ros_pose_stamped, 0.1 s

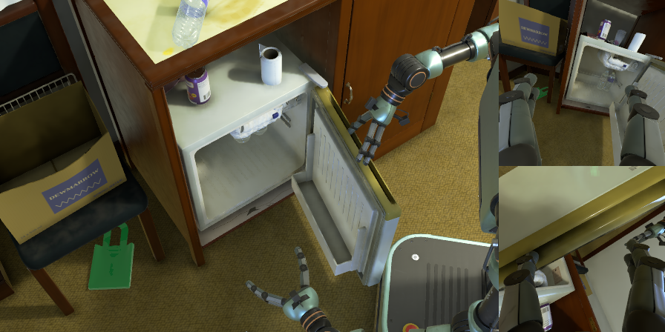R 370 -225 637, 43 45 -78, -28 89 36, 126, tips 0 -76 145, 12 74 147, -12 74 147. L 530 137 547, 69 -72 -7, -69 -69 22, 126, tips 0 75 145, 12 -74 147, -12 -74 147. Camera 397 785 1937, 15 -56 -82, -98 -20 -5
right_pose: {position: {x: 0.3702, y: -0.2247, z: 0.6375}, orientation: {x: -0.089, y: 0.940, z: 0.214, w: 0.251}}
right_gripper: {position: 0.1261}
right_thumb: {thumb_x: 0.0000, thumb_y: -0.0756, thumb_z: 0.1452}
right_index: {index_x: 0.0115, index_y: 0.0736, index_z: 0.1467}
right_middle: {middle_x: -0.0115, middle_y: 0.0736, middle_z: 0.1467}
left_pose: {position: {x: 0.5300, y: 0.1367, z: 0.5465}, orientation: {x: 0.700, y: -0.212, z: 0.594, w: 0.335}}
left_gripper: {position: 0.1261}
left_thumb: {thumb_x: 0.0000, thumb_y: 0.0752, thumb_z: 0.1454}
left_index: {index_x: 0.0115, index_y: -0.0741, index_z: 0.1465}
left_middle: {middle_x: -0.0115, middle_y: -0.0741, middle_z: 0.1465}

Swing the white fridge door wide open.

right_pose: {position: {x: 0.3690, y: -0.2241, z: 0.6473}, orientation: {x: -0.080, y: 0.945, z: 0.206, w: 0.240}}
right_gripper: {position: 0.1084}
right_thumb: {thumb_x: 0.0000, thumb_y: -0.0628, thumb_z: 0.1452}
right_index: {index_x: 0.0115, index_y: 0.0614, index_z: 0.1468}
right_middle: {middle_x: -0.0115, middle_y: 0.0614, middle_z: 0.1468}
left_pose: {position: {x: 0.5302, y: 0.1359, z: 0.5465}, orientation: {x: 0.700, y: -0.212, z: 0.594, w: 0.335}}
